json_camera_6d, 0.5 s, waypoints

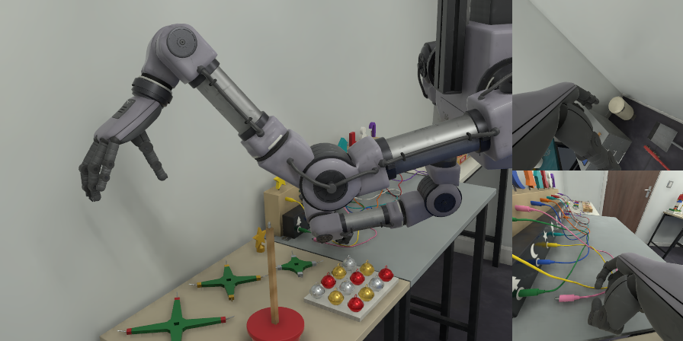R 224 209 1684, -15 72 68, 90 -19 40, 6, tips 15 32 108, 22 62 110, 5 44 74, -11 40 66, -27 38 59. L -208 19 903, 12 96 25, 86 -23 46, 96, tips 15 12 123, 26 -105 124, 5 -106 125, -16 -106 122, -40 -102 103. Base. Camera 806, -6 -94 -34
{"right": {"position": [0.224, 0.209, 1.684], "rotation": [-0.416, -0.670, 0.615, 0.897, -0.189, 0.400], "gripper": 0.006, "thumb": [0.015, 0.032, 0.108], "index": [0.022, 0.062, 0.110], "middle": [0.005, 0.044, 0.074], "ring": [-0.011, 0.040, 0.066], "little": [-0.027, 0.038, 0.059]}, "left": {"position": [-0.208, 0.019, 0.903], "rotation": [-0.503, -0.159, 0.850, 0.856, -0.229, 0.464], "gripper": 0.096, "thumb": [0.015, 0.012, 0.123], "index": [0.026, -0.105, 0.124], "middle": [0.005, -0.106, 0.125], "ring": [-0.016, -0.106, 0.122], "little": [-0.040, -0.102, 0.103]}, "base": [0.000, 0.000, 0.000]}

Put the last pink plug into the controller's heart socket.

{"right": {"position": [0.207, 0.227, 1.724], "rotation": [-0.470, -0.662, 0.584, 0.863, -0.205, 0.461], "gripper": 0.006, "thumb": [0.015, 0.031, 0.109], "index": [0.022, 0.062, 0.109], "middle": [0.005, 0.044, 0.075], "ring": [-0.012, 0.040, 0.065], "little": [-0.027, 0.038, 0.060]}, "left": {"position": [-0.208, 0.019, 0.902], "rotation": [-0.503, -0.159, 0.850, 0.856, -0.229, 0.464], "gripper": 0.096, "thumb": [0.015, 0.012, 0.123], "index": [0.026, -0.105, 0.124], "middle": [0.005, -0.106, 0.125], "ring": [-0.016, -0.106, 0.122], "little": [-0.040, -0.102, 0.103]}, "base": [0.000, 0.000, 0.001]}
